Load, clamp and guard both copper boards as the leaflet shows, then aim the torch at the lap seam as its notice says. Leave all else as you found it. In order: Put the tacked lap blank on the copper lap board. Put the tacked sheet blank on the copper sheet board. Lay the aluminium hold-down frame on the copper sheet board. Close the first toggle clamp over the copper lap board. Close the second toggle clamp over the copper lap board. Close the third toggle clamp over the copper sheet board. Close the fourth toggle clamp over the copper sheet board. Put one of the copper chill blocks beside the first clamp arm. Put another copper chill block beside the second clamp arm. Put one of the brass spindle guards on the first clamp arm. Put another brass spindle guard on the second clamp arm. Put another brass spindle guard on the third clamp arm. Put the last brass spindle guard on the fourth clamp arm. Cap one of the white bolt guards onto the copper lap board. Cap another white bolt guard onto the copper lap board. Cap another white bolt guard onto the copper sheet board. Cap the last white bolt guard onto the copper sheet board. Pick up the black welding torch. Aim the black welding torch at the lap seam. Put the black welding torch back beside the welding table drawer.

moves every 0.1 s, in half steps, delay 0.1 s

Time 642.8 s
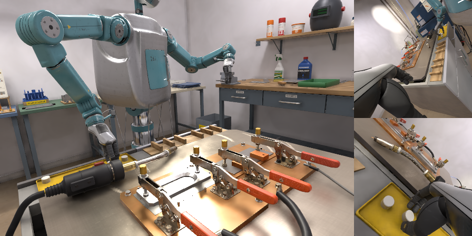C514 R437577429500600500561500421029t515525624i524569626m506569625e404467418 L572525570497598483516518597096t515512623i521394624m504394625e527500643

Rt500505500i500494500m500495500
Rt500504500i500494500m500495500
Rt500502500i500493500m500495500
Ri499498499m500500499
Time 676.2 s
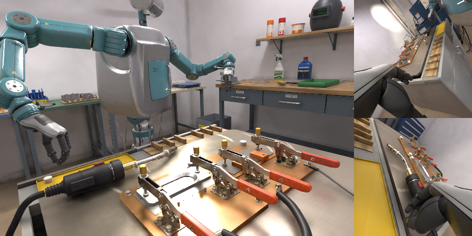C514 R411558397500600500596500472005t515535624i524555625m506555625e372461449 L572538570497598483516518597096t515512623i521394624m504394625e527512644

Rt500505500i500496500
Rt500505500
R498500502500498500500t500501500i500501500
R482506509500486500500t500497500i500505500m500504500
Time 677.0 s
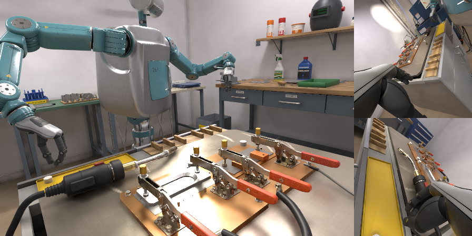C514 R404560400500600500599500489015t515531625i524561626m507561625e370465451 L572538570497598483516518597096t515512623i521394624m504394625e527513644

R455522524500466500500t500497500i500504500m500503500
R467530520500478500500
R481534515
R492524508
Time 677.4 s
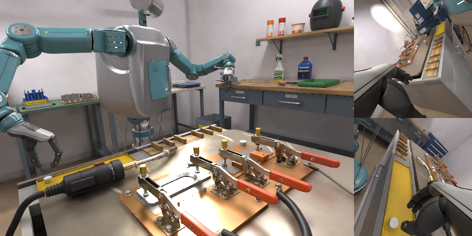C514 R395565405500600500599500512029t515525625i524569625m507569625e370470451 L572538570497598483516518597096t515512623i521394624m504394625e527513644

hold
hold
hold
hold
R498520500e500522500
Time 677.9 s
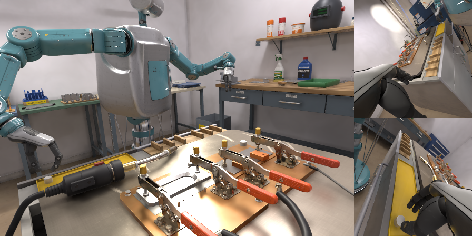C514 R394568406500600500599500513030t515524625i524569626m507569625e370472451 L572538570497598483516518597096t515512623i521394624m504394625e527513644

R496540500
R498542500
R500532500
R500518500
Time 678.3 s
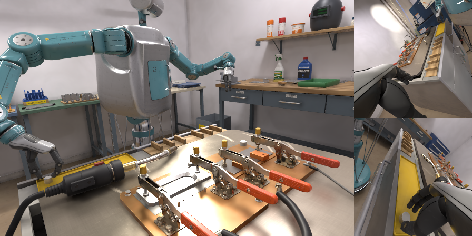C514 R394575406500600500599500512030t515524625i524569626m507569625e370478450 L572538570497598483516518597096t515512623i521394624m504394625e527512644

hold
R500500500
hold
Rt500504500i500496500m500497500
Rt500507500i500494500m500495500
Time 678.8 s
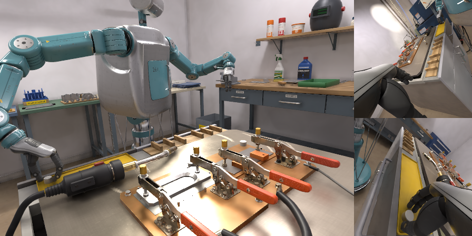C514 R394577406500600500599500513030t515524625i524569626m507569625e371480449 L572538570497598483516518597096t515512623i521394624m504394625e527512644

R500500502i500494500m500495500
Rt500505500i500494500m500495500
Rt500501500i500494500m500495500
Rt500503499i499498499m500499499
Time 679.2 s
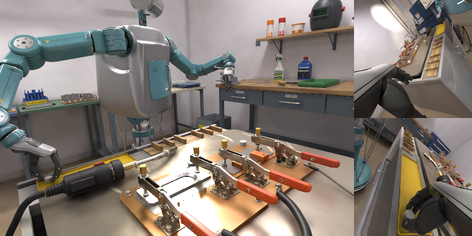C514 R394577406500600500599500512019t515530625i524563626m507564625e371480450 L572538570497598483516518597096t515512623i521394624m504394625e527512644

Rt501508498i499497499m500499499
Rt501514496i499496498m500497498
Ri499494498m499495498
Rt501513496i499493498m499494498
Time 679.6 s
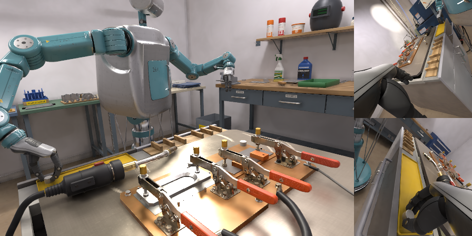C514 R393577406500600500599500512017t515531625i524562626m507564625e371480450 L572538570497598483516518597096t515512623i521394624m504394625e527512644

R500496498
R502470498t502512497
R510444494500502500500
R537438482500518500500
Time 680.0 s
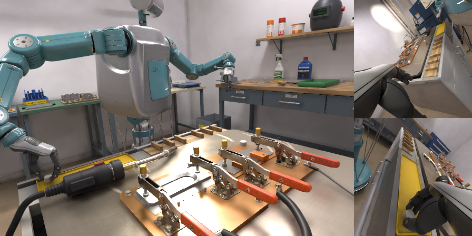C514 R394574406500600500599500512016t515532624i524562626m506563625e370478450 L572538570497598483516518597096t515512623i521394624m504394625e527512644

R564444469500536500500
R580448462500546500500e502454500
R584452458500548498500e511454488
R584454458500546498500e519452479
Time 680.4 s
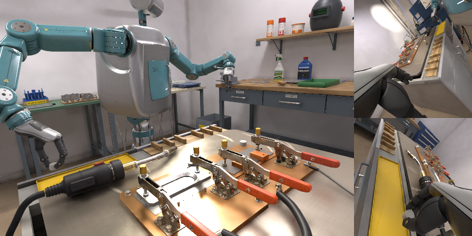C514 R405562400499600500600501490016t515532624i524562626m506563625e370466450 L572538570497598483516518597096t515512623i521394624m504394625e527513644

R586458456500546500500e528450469
R588466454500546500500e540452456
R590476454498546498500
R592488454498546498500
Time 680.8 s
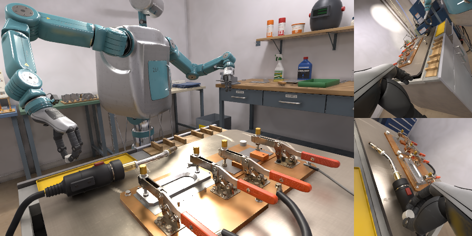C514 R424553391499600500590501457016t515532624i524562626m506563625e377455443 L572538570497598483516518597096t515512623i521394624m504394625e527513644

R592494454500546500500
R590502454500544500500
R590508456498544498500e591490438
R588518456498544500500e587512444
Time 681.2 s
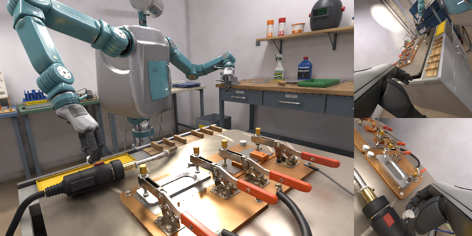C514 R444551381500600501571501429016t515532624i524562626m506563625e395446428 L572538570497598483516517597096t515512623i521394624m504394625e527513644

R586528456498544500500e579532450
R574532464498538500500
R557526471498530500500
R533514482500518500500
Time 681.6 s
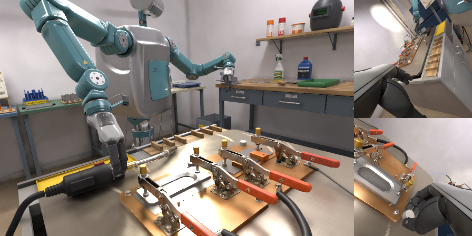C514 R462557372500600500545500411016t515532624i524562626m506563625e411452417 L572538570497598483516517597096t515512623i521394624m504394625e527513644

hold
hold
hold
R500512500
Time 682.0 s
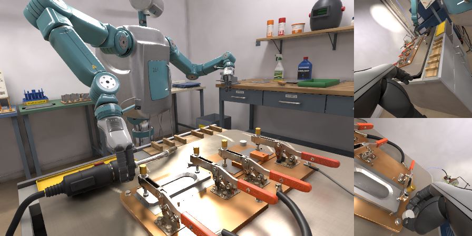C514 R466559370500600500538500407016t515532624i524562626m506563625e413457415 L572538570497598483516518597096t515512623i521394624m504394625e527513644

R500526502t502519494i498489497m500492497
R500530502t503526490i497485495m500488495
R500526500t503526489i497485494
R500522500t503527489i497484494m500487495
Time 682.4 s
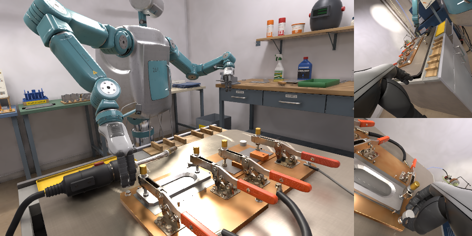C514 R466563370500600500538500408015t515532624i524562626m506563625e413461415 L572538570497598483516518597096t515512623i521394624m504394625e527513644

R500520500
R500518500
R500516500
R500514500
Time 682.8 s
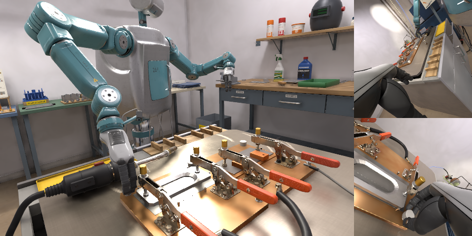C514 R466567370500600500538500408015t514532624i524561626m507563625e412466415 L572538570497598483516518597096t515512623i521394624m504394625e527513644

R500512500
R500514500
R500516500
hold
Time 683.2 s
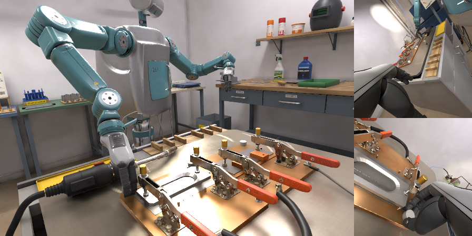C514 R466569370500600500538500408014t514532624i524561625m507562625e412468414 L572538571497598483516518597096t515512623i521394624m504394625e527513644

hold
R498506502t502515496i499493498m499494498
R498498502t500501500i500501500m500500501
R500498500t500499500m500501500
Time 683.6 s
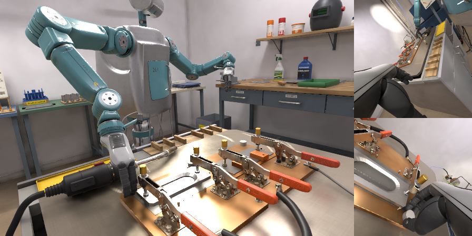C514 R466569370500600500538500408015t514531624i524560625m506562625e412468414 L572538571497598483516518597096t515512623i521394624m504394625e527513644

Rt500499500i500501500m501502500
R500498500t500499499i500502499m500502499
R500492500t500498500i500502500m500502500
R500474500t501494500i500508500m500507500
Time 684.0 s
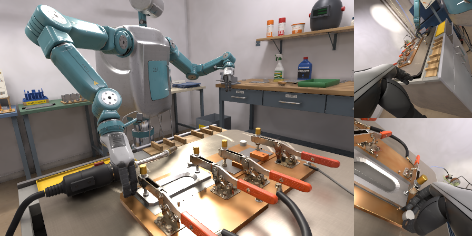C514 R466569370500600500538500408020t514529625i524563625m507565625e412467414 L572538570497598483516518597096t515512623i521394624m504394625e527513644

R498452502500498500500t501495500i500506500m500505500
R492432510500484500500t501497500m500502500
R479424519500470500500
R450440532500476500500
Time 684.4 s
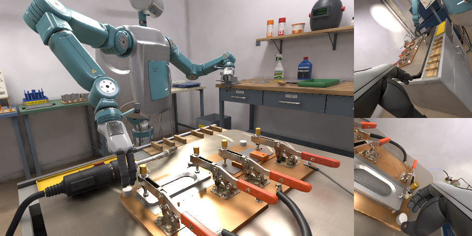C514 R465559371500600500543500410031t515524624i524569625m507570625e413456416 L572538570497598483516518597096t515512623i521394624m504394625e527513644

R422464540
R408480540
R410484538
R426488532
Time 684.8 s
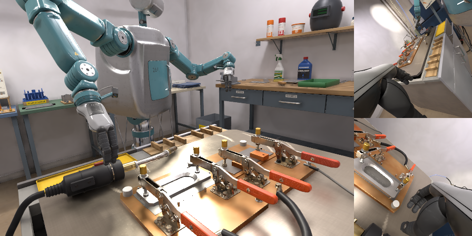C514 R451550378500600499552499415030t515524625i524569625m507569625e403444424 L572538570497598483516518597096t515512623i521394624m504394625e527513644

R445492525
R469498515
hold
hold
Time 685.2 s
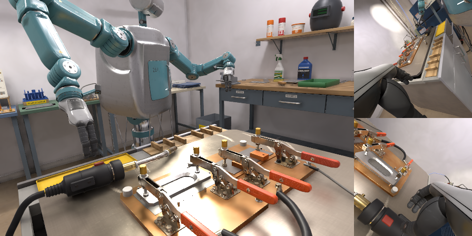C514 R439548384500600500552499415030t515524625i524569625m507569625e394441432 L572538570497598483516518597096t515512623i521394624m504394625e527513644

hold
hold
Rt500497501i500505502m500502501
Rt500486502i499514503m499512502
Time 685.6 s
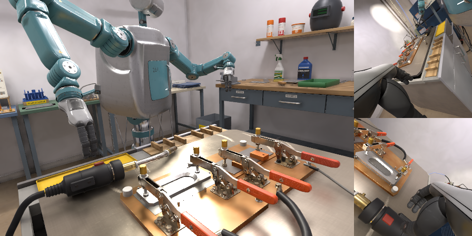C514 R439548384500600500552500414031t515524625i524570625m507569625e394441432 L572538570497598483516518597096t515512623i521394624m504394625e527513644

Rt501476501i498527501m499520502
Rt501473499i497526498m498531500
Rt500477497i498520496
Rm499516498
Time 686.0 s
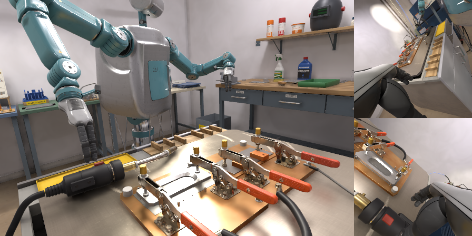C514 R439548384500600500552500414077t515501626i522596627m506591628e394441431 L572538570497598483516518597096t515512623i521394624m504394625e527513644

Rm499506498
hold
R500504500t500506501i500497501m500498499
R500528500500498500500t500509501i500495501m500495500
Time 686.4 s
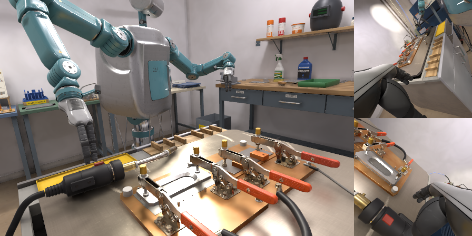C514 R439548384500600500552500415096t515488623i521605624m504606625e394441431 L572538570497598483516518597096t515512623i521394624m504394625e527513644

R498556502500496500500m500495500
R496574502500494500500i500495500m500494500
R496576502500494500500t500502500i500499500m500499500
R498562502t500505501i500496501m500498500
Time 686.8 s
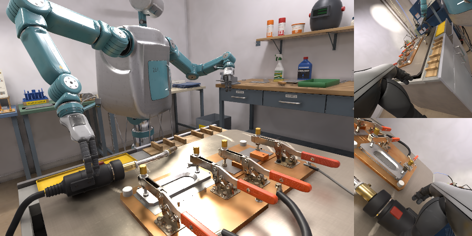C514 R438560384500600500555500416087t515497624i521598625m504599625e392451429 L572538570497598483516518597096t515512623i521394624m504394625e527513644

R500546502t500499500i500499500m500498500e509534484
R500536502t500498500e511526486
R500530500
R500518500
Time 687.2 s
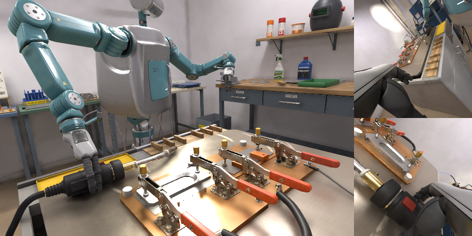C514 R438570385500600500555500417085t515497624i521597626m504597625e393460425 L572538570497598483516518597096t515512623i521394624m504394625e527513644

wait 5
R498500500
hold
hold
hold
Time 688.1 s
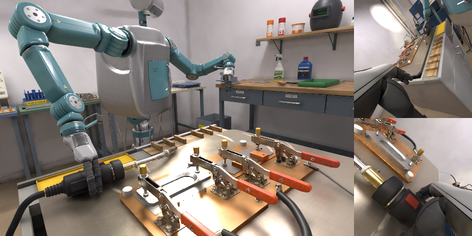C514 R438572385500600500555500417086t515497624i521597626m504597625e393462425 L572538570497598483516518597096t515512623i521394624m504394625e527513644

Rt500505500i500495500m500495500
hold
Rt500505500i500496500m500495500
Rt500505500i500496500m500495500
Rt500505500i500496500m500495500
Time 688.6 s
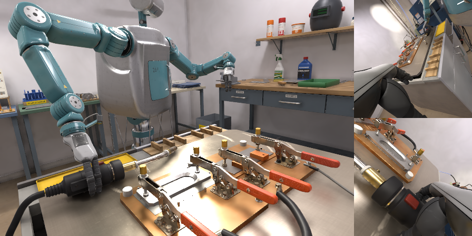C514 R438572385500600500555500417075t515502624i521592626m504592625e393462425 L572538570497598483516518597096t515512623i521394624m504394625e527513644

Rt500505500i500496500m500495500
Rt500504500i500496500m500495500
Rt500504500i500496500m500495500
Rt500504500i500495500m500495500
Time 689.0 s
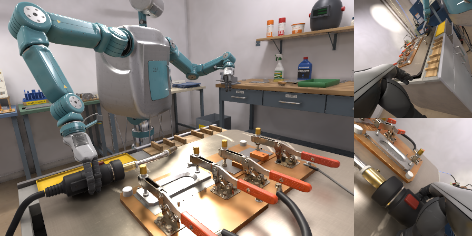C514 R438572385500600500555500417063t515508624i521587626m504585625e393462425 L572538570497598483516518597096t515512623i521394624m504394625e527513644

Rt500504500i500495500m500495500
Rt500504500i500501500m500495500
Rt500504500m500495500
Rt500504500m499500500
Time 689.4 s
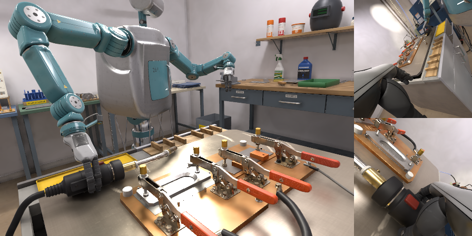C514 R438572385500600500555500417054t515512624i521584626m504580625e393462425 L572538570497598483516518597096t515512623i521394624m504394625e527513644

Rt500504500m500501500
Rt500508499i500494500m500496499
Rt501518497i499486499m500492498
Rt502526495i499481498m500488498
Rt502525495i499488499
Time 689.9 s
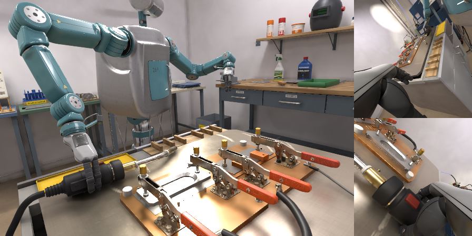C514 R438572385500600500556500417046t515517624i521578625m504579625e393462425 L572538570497598483516518597096t515512623i521394624m504394625e527513644

R500498498500500500500t502527493i499488498m501485497
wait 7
R500492498
R500484498
R500474500
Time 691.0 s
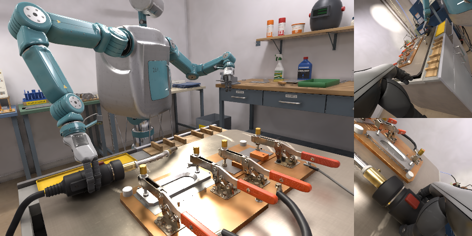C514 R438572385500600500556500417045t515517624i521577625m504577625e393462425 L572538570497598483516518597096t515512623i521394624m504394625e527513644

R500470502
R500468500
R500462500
R500466500
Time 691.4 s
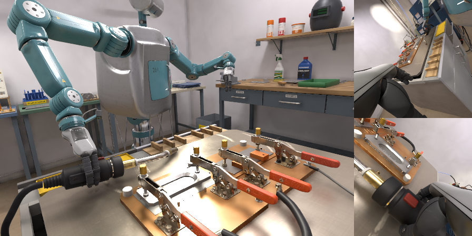C514 R438568384500600500556500417045t516517624i521577625m504577625e393458426 L572538570497598483516517597096t515512623i521394624m504394625e527513644

Rt501527494i500488498m500487498
hold
hold
hold
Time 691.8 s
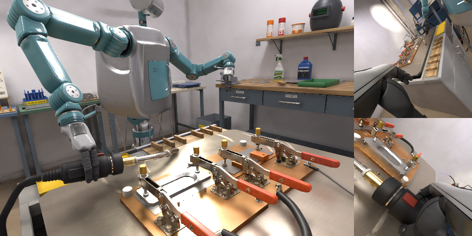C514 R438564384500600500556500417045t516517624i521577625m504577625e392455427 L572538570497598483516517597096t515512623i521394624m504394625e527513644

hold
hold
hold
Rt499527493
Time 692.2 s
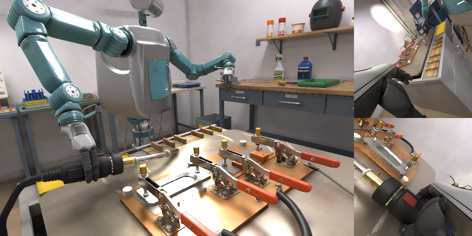C514 R438564384500600500556500417045t516517624i521577625m504577625e392455427 L572538570497598483516517597096t515512623i521394624m504394625e527513644

hold
hold
R500480502
R500468502
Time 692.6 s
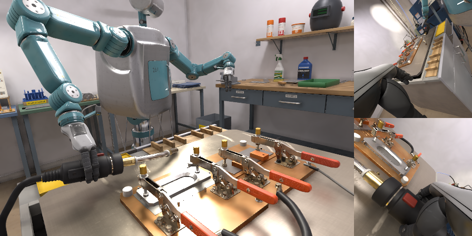C514 R438564384500600500556500417045t515517624i521577625m504577625e392455427 L572538570497598483516517597096t515512623i521394624m504394625e527513644

R500462500
R500464502
R500464502
R500466502
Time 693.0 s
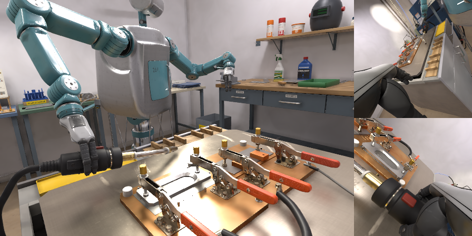C514 R438558384499600500555500417045t515517624i521577625m504577625e392451428 L572538570497598483516517597096t515512623i521394624m504394625e527513644

R500474502
hold
hold
hold
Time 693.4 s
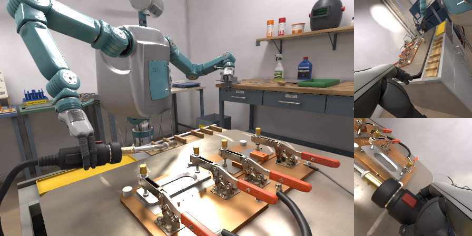C514 R438555384500600500556500417045t515517624i521577625m504577625e392447430 L572538570497598483516517597096t515512623i521394624m504394625e527513644

hold
hold
hold
hold
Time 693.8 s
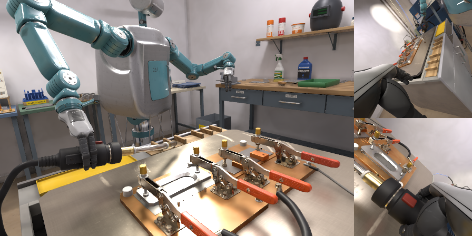C514 R438555384500600500556500417045t515517624i521577625m504577625e392447430 L572538570497598483516517597096t515512623i521394624m504394625e527513644

hold
hold
hold
hold
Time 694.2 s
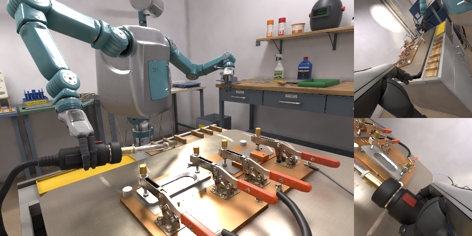C514 R438555384500600500556500417045t515517624i521577625m504577625e392447430 L572538570497598483516517597096t515512623i521394624m504394625e527513644

hold
hold
hold
hold
